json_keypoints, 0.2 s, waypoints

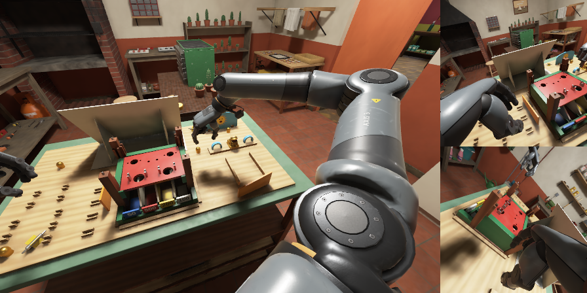R 569 -349 154, 13 -5 -99, 40 91 1, 34, tips 17 12 123, 27 81 125, 6 44 75, -13 40 67. L 590 145 247, -16 -39 -91, -93 37 0, 30, tips 16 -24 124, 26 -70 125, 6 -70 125, -13 -40 66. Base. Head -39 40. Camera 116 -54 554, 60 -49 -64, -64 -77 0
{"right": {"points": [553.3, -343.0, 272.6, 558.2, -373.3, 153.5, 580.1, -323.7, 154.1], "thumb": [16.6, 11.7, 123.3], "index": [26.7, 81.2, 124.7], "middle": [5.6, 43.6, 75.1], "ring": [-13.1, 40.1, 66.9]}, "left": {"points": [608.9, 191.9, 356.2, 566.9, 154.1, 247.4, 613.3, 135.6, 247.4], "thumb": [16.3, -23.5, 123.6], "index": [25.6, -70.2, 124.8], "middle": [5.6, -69.8, 124.6], "ring": [-13.1, -40.3, 66.5]}, "base": [0.0, 0.0, 0.000], "head": [-0.689, 0.691]}

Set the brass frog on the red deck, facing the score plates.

{"right": {"points": [551.4, -399.9, 265.8, 560.6, -432.0, 147.4, 581.7, -381.8, 148.0], "thumb": [16.5, 11.6, 123.3], "index": [26.5, 81.5, 124.7], "middle": [5.6, 43.6, 75.5], "ring": [-13.1, 40.1, 67.0]}, "left": {"points": [608.9, 191.8, 356.1, 567.0, 154.0, 247.4, 613.1, 135.6, 247.3], "thumb": [16.4, -23.5, 123.6], "index": [25.8, -69.5, 124.8], "middle": [5.6, -69.9, 124.5], "ring": [-13.3, -40.6, 66.3]}}
